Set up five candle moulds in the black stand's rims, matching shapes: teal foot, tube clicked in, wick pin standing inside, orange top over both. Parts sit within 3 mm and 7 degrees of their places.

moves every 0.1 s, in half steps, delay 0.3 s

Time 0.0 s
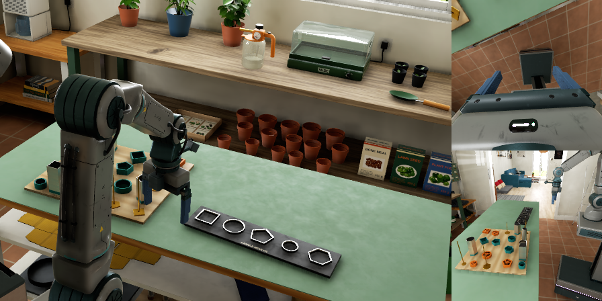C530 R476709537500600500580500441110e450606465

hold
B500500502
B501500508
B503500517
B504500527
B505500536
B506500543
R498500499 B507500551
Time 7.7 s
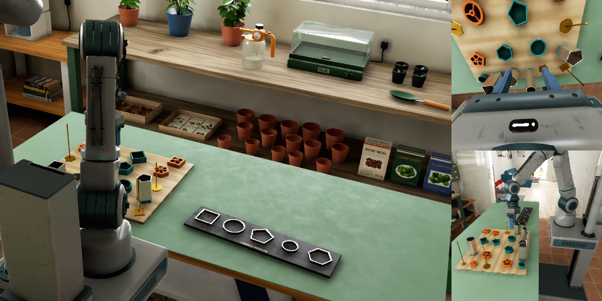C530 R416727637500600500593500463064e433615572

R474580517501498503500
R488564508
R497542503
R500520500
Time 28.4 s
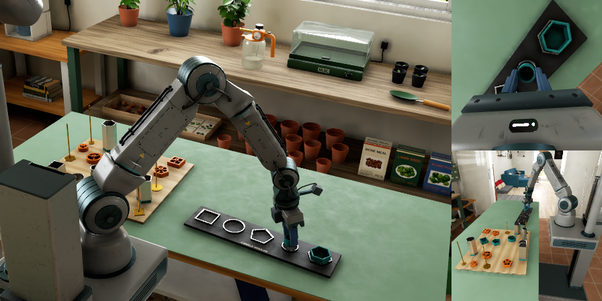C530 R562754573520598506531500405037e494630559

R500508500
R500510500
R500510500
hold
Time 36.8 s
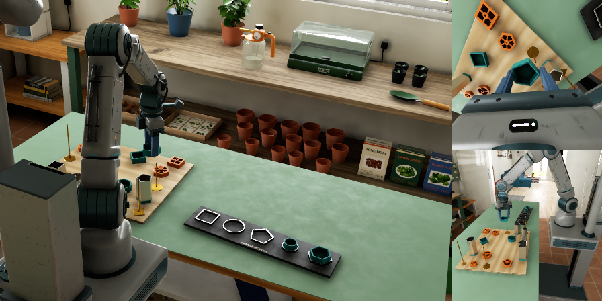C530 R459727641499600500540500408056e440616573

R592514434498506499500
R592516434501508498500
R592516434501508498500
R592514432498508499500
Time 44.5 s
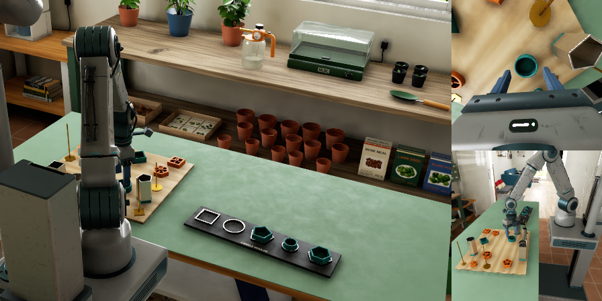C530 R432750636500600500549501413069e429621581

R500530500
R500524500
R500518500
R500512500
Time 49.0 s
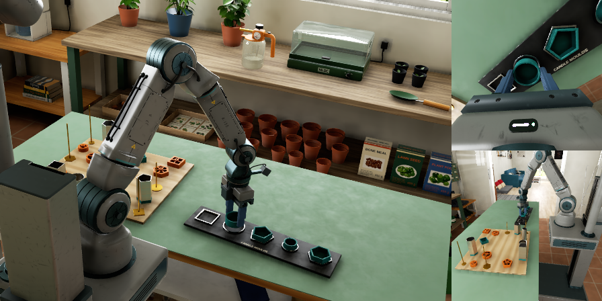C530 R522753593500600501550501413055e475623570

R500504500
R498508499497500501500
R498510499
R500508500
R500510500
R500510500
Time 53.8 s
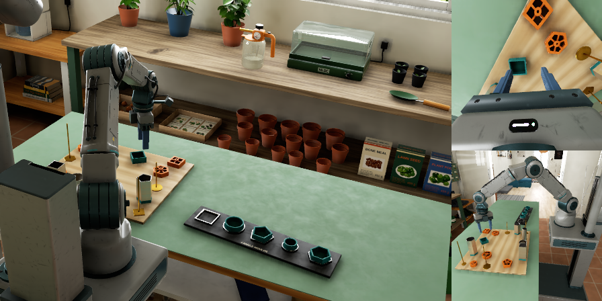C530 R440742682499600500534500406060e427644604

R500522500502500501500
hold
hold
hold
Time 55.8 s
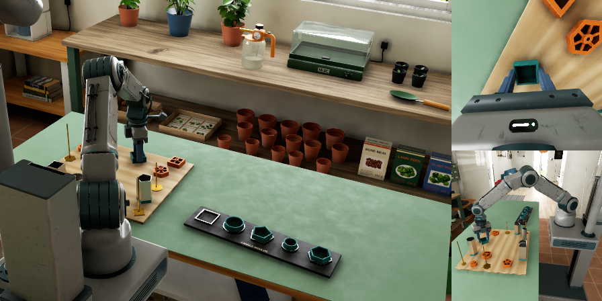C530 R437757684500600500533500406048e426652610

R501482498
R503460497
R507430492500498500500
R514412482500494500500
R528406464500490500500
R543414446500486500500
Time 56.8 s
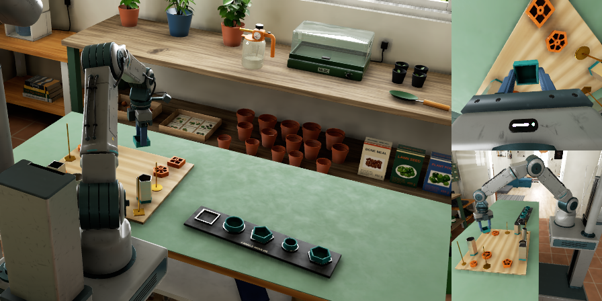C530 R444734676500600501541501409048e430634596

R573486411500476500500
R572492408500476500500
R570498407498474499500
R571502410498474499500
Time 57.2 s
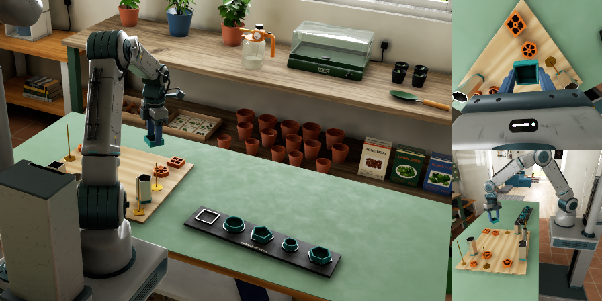C530 R458727658499600501555501416048e438623584

R571504410498476499500
R572504408500476500500
R572506408500476500500
R571512410500476500500
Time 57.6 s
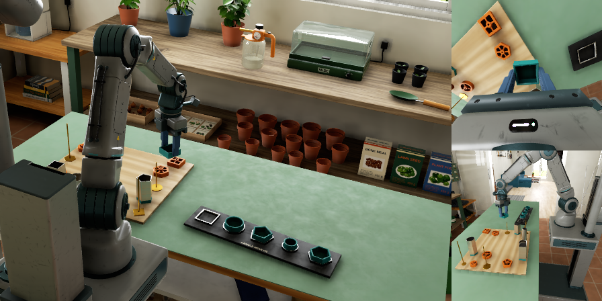C530 R473727640500600501569501428048e445616573

R570522412498476499500
R568532413498476499500
R563548420498478499500e532506500
R555562429500482500500e537514515
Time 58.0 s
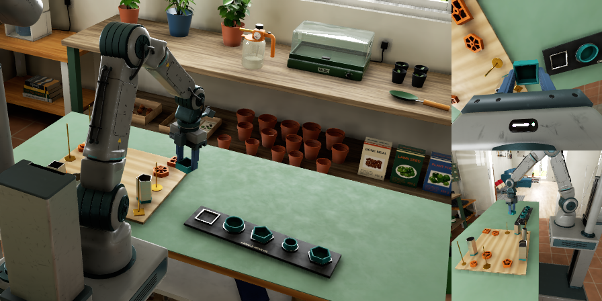C530 R487729621499600501580501440048e451613565

R540578449500486500500
R527582466500490500500
R513570484
R505548493
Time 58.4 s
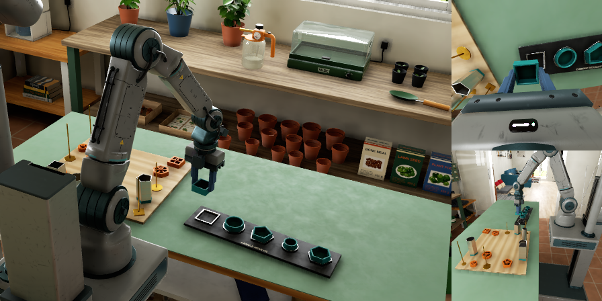C530 R500740606499600500588501453048e459616567

R500522500
R500506500
hold
hold
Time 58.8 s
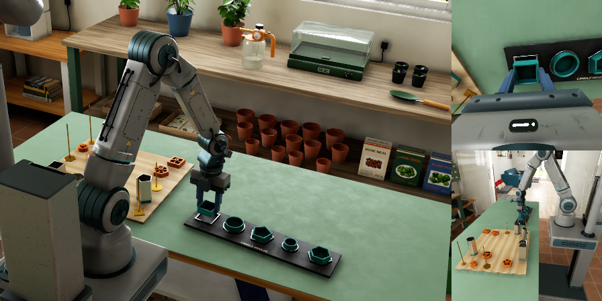C530 R502753603499600500590501456048e465621573

R500500500
R497504501
R497510501499500497500
R498512499
R500512500
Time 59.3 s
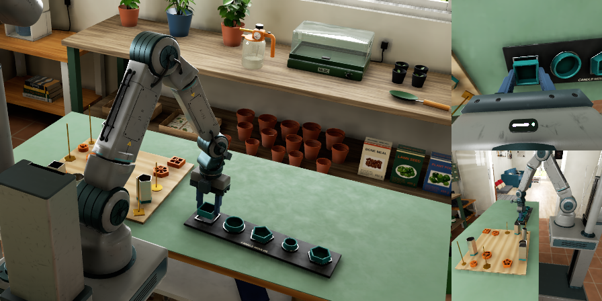C530 R502753603499600500590501456048e465621573

R500512500
R500512500
R500512500
R500510500
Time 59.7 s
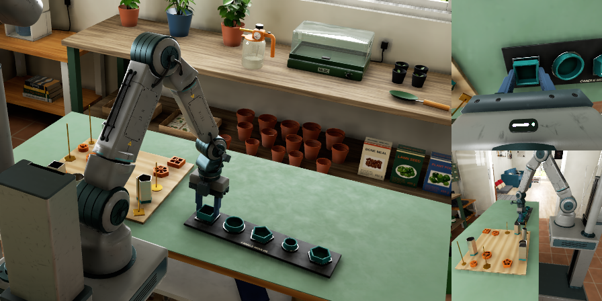C530 R502756603500600500590500456048e466622575

R500506500
hold
hold
R500502500500500500510
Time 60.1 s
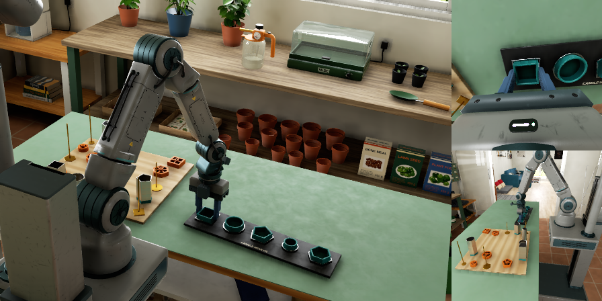C530 R502758603500600500590500456048e467623576

R500500500
hold
hold
hold
hold
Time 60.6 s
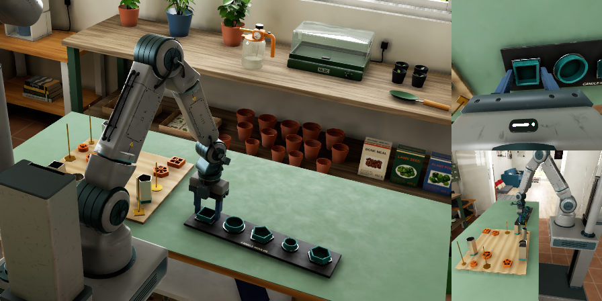C530 R502758603500600500590500456058e467623576

R500482500
R499460502
R492436510
R480422522500498500500
R462420541
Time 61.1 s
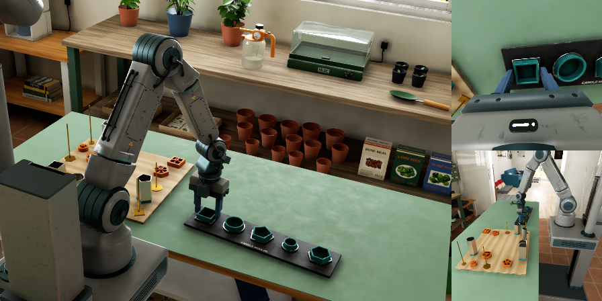C530 R502754603500600500590500456058e465621574

R447428556500496500500
R435446571502496501500
R430460577503494499500
R424472581503494499500
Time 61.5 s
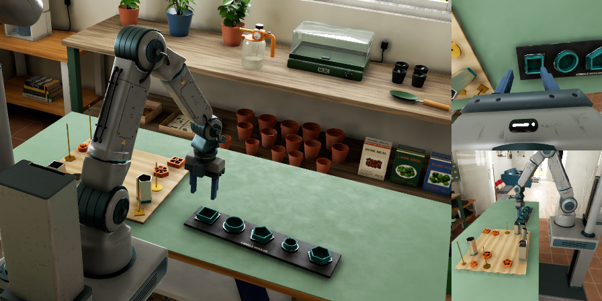C530 R495739610501600500590500457058e455615567

R421480582503494499500
R421484582502494501500
R423486583502494501500
R423486583503496499500
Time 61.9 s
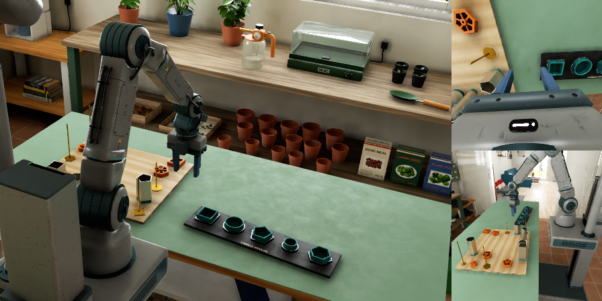C530 R479732626501600502592500461058e447614568

R420486584504496500500
R420486584504494500500
R423486583503494499500
R421486582503494499500
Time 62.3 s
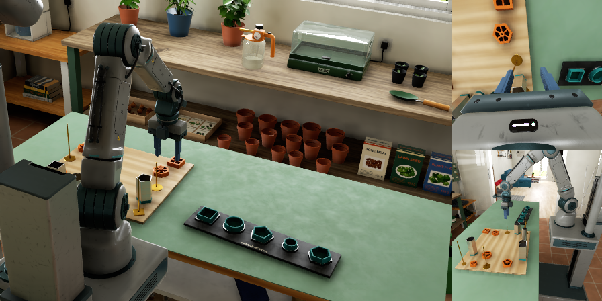C530 R463729643502600504593500464058e441617574

R420486584502494501500
R420486584504494502500
R422486585504494500500
R421486582504494500500
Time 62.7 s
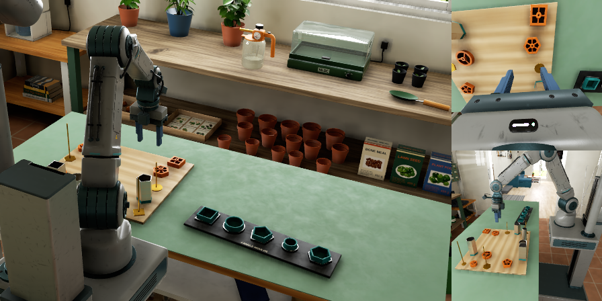C530 R447726660502600505595500468058e436622583

R421486582
R423486583503496499500
R423486583503494499500
R425490579504494500500
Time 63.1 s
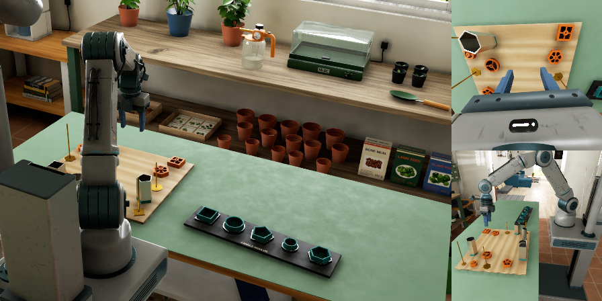C530 R431723677502600507596500471058e429630592

R429498575504494502500
R446516558
R465534540502498501500
R483540521503498499500
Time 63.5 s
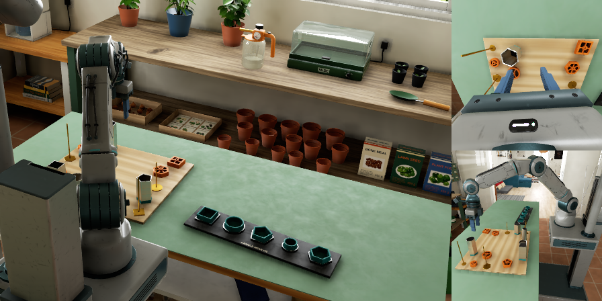C530 R415721693502600509597500475058e423643603

R493536508
R500522500
hold
hold
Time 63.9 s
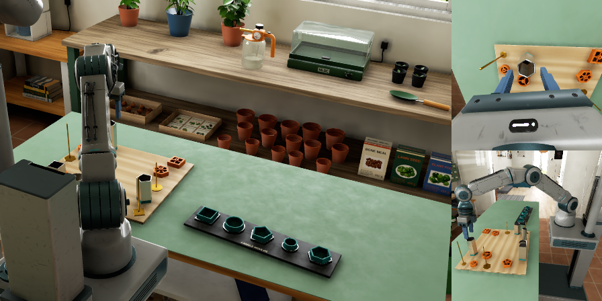C530 R410728699502600510597500476058e420651608

hold
R500514500
R498530499
R498546499
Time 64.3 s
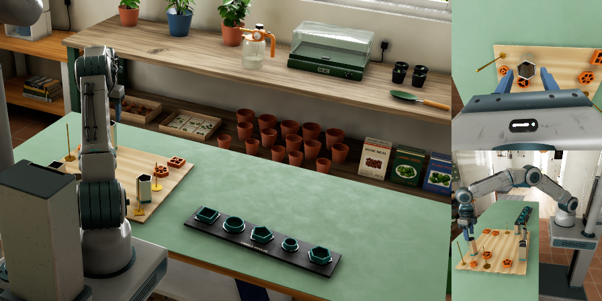C530 R410729699502599510597500476058e420651608

R500548500
R501546498
R500538500502502501500e491512505
R500526500e490508503
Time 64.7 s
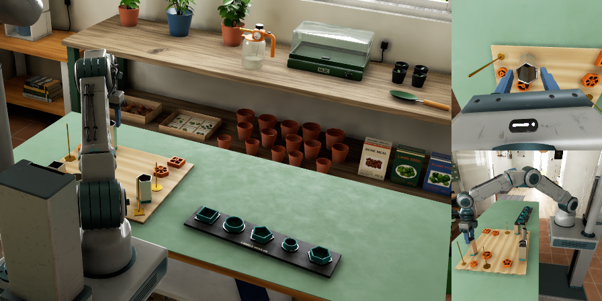C530 R410737699502600510597500476058e420653610

R500512500500500500460
R500500500500500500460
R500498500500500500460
R500498500500500500490
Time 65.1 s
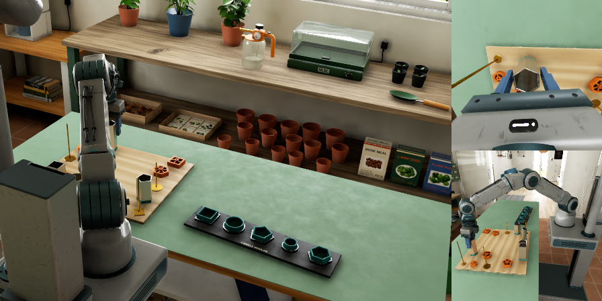C530 R410743699502599510597501476043e419655610

R500498500500500500490
R501498498500500500490
R501498498
hold
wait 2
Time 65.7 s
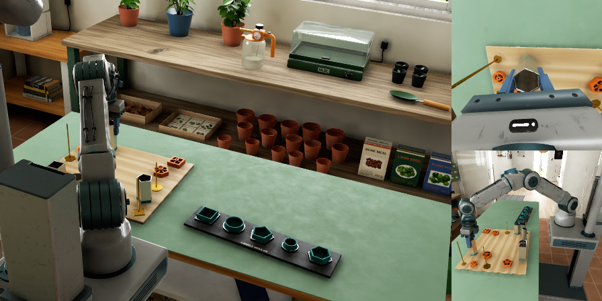C530 R410743699502599510597501476043e419655610

R500480500
R503460497
R519442486500502500500
R537440472500504500500
R560448453500508500500
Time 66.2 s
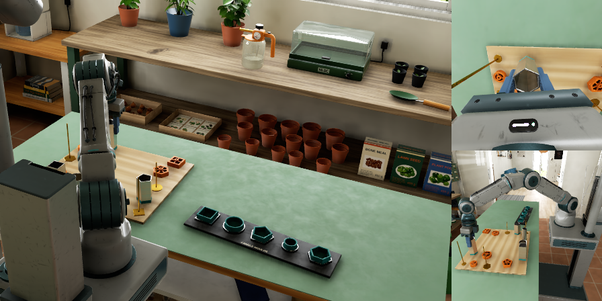C530 R410739699502599510597501476043e419653609

R579464437500510500500
R589482428500510500500
R593492425498512499500
R594496424498512499500
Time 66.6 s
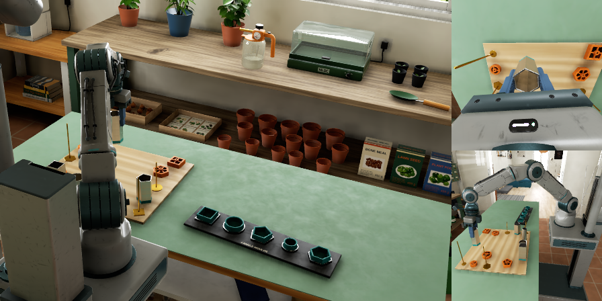C530 R421729690502599510596501471043e424640601

R595496424498512499500
R595496424500512500500
R595498424500512500500
R593498425500512500500
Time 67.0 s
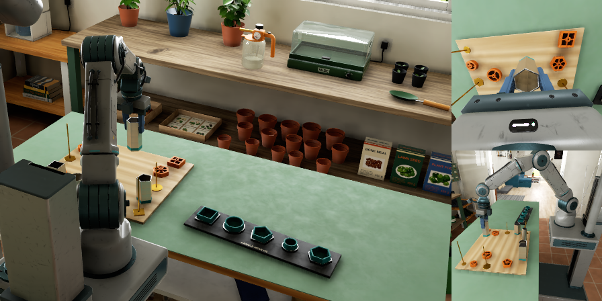C530 R440728675503599510593501463043e431629591

R595496426498512499500
R595496426498512499500
R595496424498512499500
R594498424500512500500
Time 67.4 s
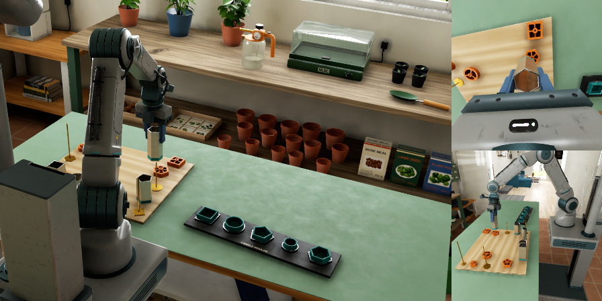C530 R460728660504599510590501456043e439622582

R593498425500512500500
R593498425500512500500
R595496426498510499500
R595496424498510499500
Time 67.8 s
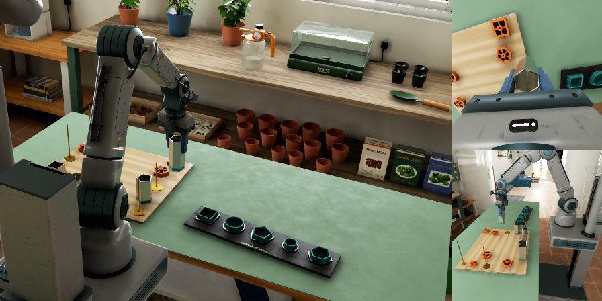C530 R479727645505599509586501448043e446617575

R594498424500512500500
R593498425500512500500
R593496425500512500500
R595496426498512499500
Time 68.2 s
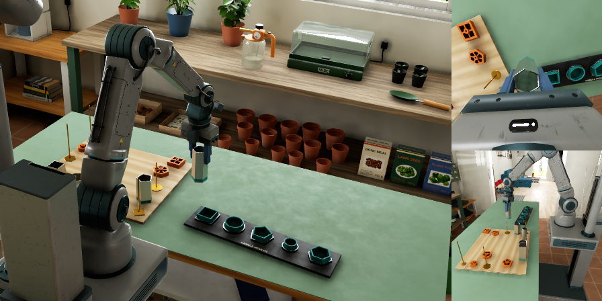C530 R498727629506599509581500442043e453615569

R595498426500512500500
R595498426500512500500e533506492
R594498424500512500500
R593496425498512499500
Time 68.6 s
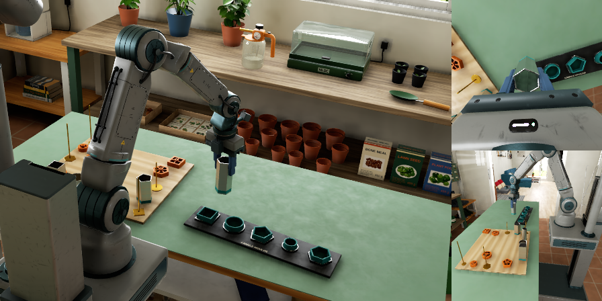C530 R518726614506599508576500435043e460615565

R595496424498512499500
R595498426500512500500
R595498426501512498500
R593498425501512498500
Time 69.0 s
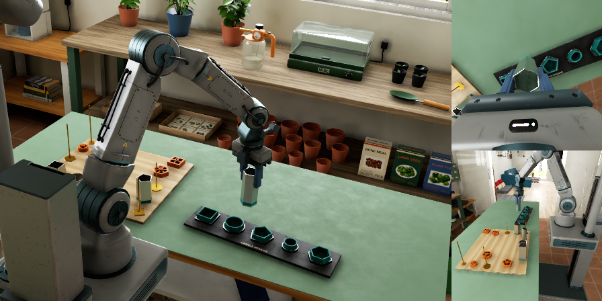C530 R537726599507600507570500429043e468617563

R593498425500512500500
R593498425500512500500
R595498426500512500500
R593498425499512497500
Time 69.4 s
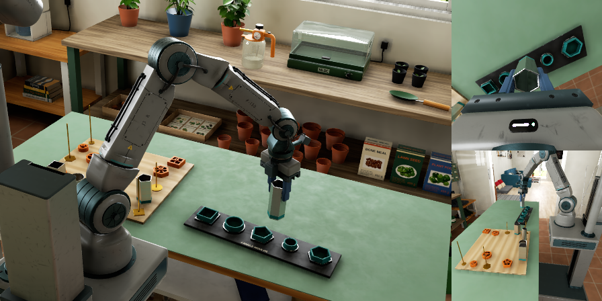C530 R556726584507600507564501423043e480621561

R589504428498510499500
R573518441500510500500
R554534457
R529540475501504498500
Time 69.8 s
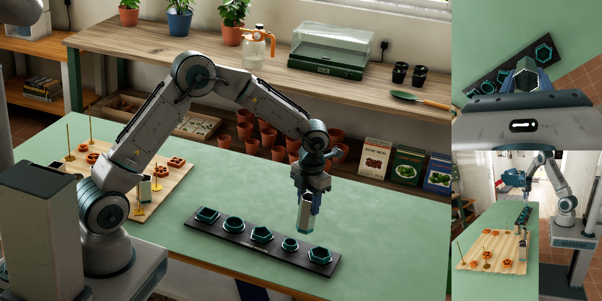C530 R575726569508600506558500418043e492628558

R513536490
R503522499
hold
hold
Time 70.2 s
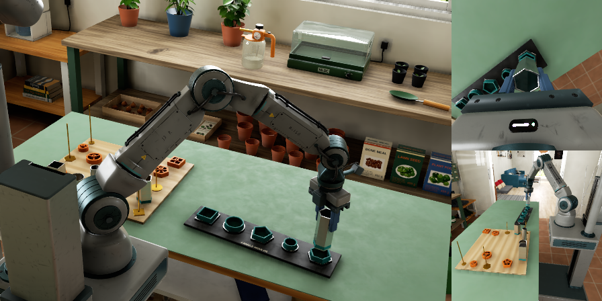C530 R583733563508599506555500416043e500634557

hold
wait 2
R497504501498500499500
R497508501
R497512501497500501500
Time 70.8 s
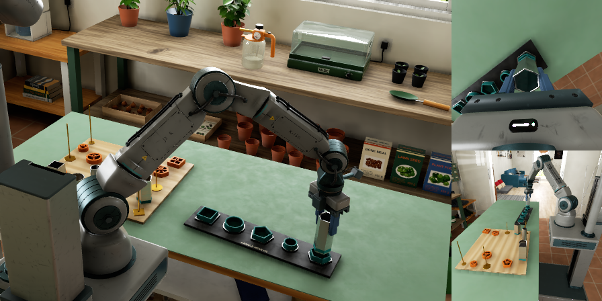C530 R583734563508599506555500417043e501635557

R498510499
R500510500
R500510500
R500512500
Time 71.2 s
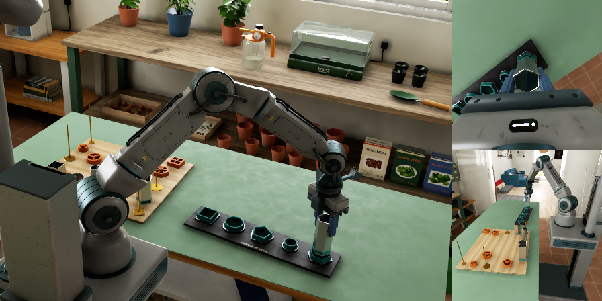C530 R583736563508600504555499417043e501635558

R498512499
R498512499
R500510500
R500510500
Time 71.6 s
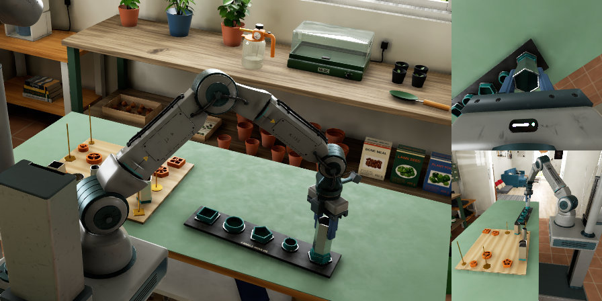C530 R583739563508600504555499417043e502636558

R500510500
R500510500
R500510500
R500516500
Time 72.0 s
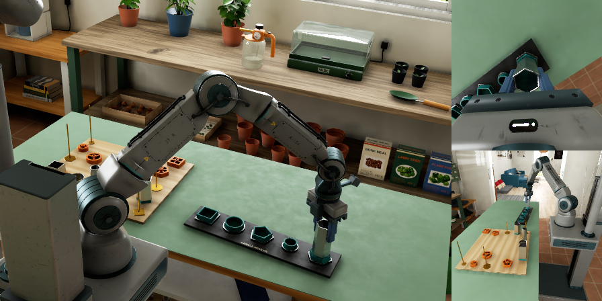C530 R583741563508600504555499417043e503637558

R500520500
R500524500
R502500501500500500500
hold
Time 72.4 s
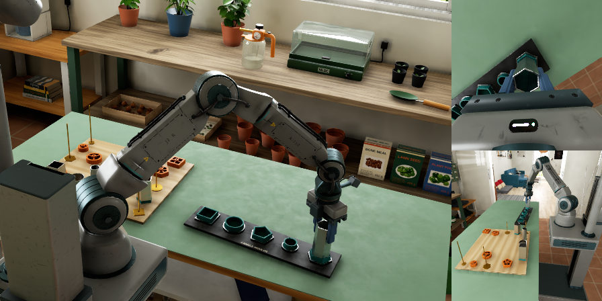C530 R583741563508600505555499417043e503638558

R500502500
hold
hold
hold
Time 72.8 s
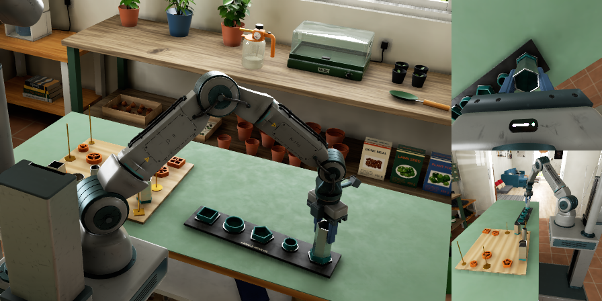C530 R583741563509600505555500417043e503637558

R500500500500500500500
hold
hold
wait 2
R500500500500500500510
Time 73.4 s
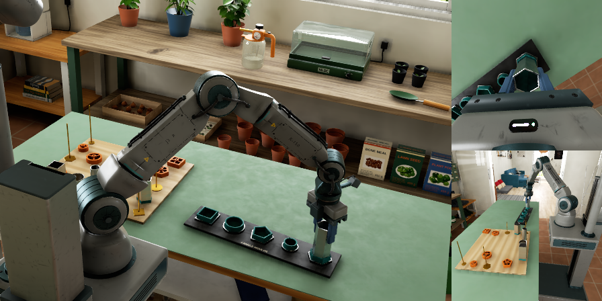C530 R583741563509599505555500416043e503637557

hold
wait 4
R498482499497500501500
R497462501
R497436503
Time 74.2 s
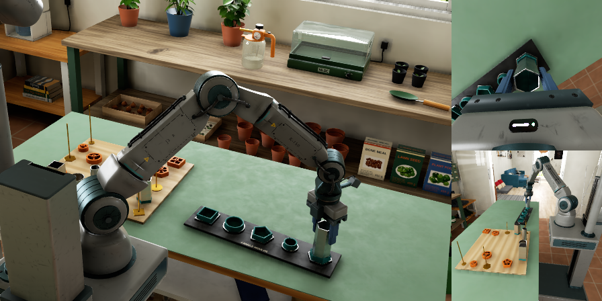C530 R583741563509599505555500416053e503637558

R492422503
R475422509
R452436517
R424456527499498502500
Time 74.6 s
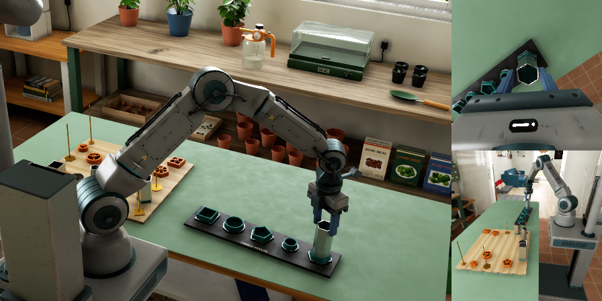C530 R582730563508600504555499417053e498633557

R405472533499498502489
R392486536499498502500
R389494535497498501500
R388498537498496504500
